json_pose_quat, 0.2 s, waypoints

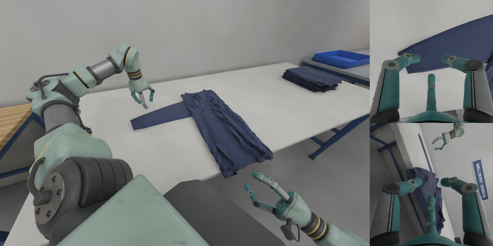R 377 -11 48, 12 99 0, 76 -10 64, 45, tips 0 -31 147, 26 15 146, -27 15 146. L 378 588 109, 12 3 -99, 99 -9 11, 53, tips 0 35 147, 30 -17 146, -30 -17 146. Base. Head 41 43. Camera 87 55 487, 55 47 -68, 65 -76 0
{"right": {"position": [0.377, -0.011, 0.048], "rotation": [0.258, -0.337, -0.620, -0.660], "gripper": 0.045, "thumb": [0.000, -0.031, 0.147], "index": [0.026, 0.015, 0.146], "middle": [-0.027, 0.015, 0.146]}, "left": {"position": [0.378, 0.588, 0.109], "rotation": [0.027, 0.736, 0.675, 0.053], "gripper": 0.053, "thumb": [0.000, 0.035, 0.147], "index": [0.030, -0.017, 0.146], "middle": [-0.030, -0.017, 0.146]}, "base": [0.000, 0.000, 0.000], "head": [0.707, 0.750]}

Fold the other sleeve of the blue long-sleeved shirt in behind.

{"right": {"gripper": 0.046, "thumb": [0.000, -0.031, 0.146], "index": [0.027, 0.015, 0.147], "middle": [-0.027, 0.016, 0.146]}, "left": {"position": [0.336, 0.597, 0.093], "rotation": [0.012, 0.774, 0.633, 0.023]}}
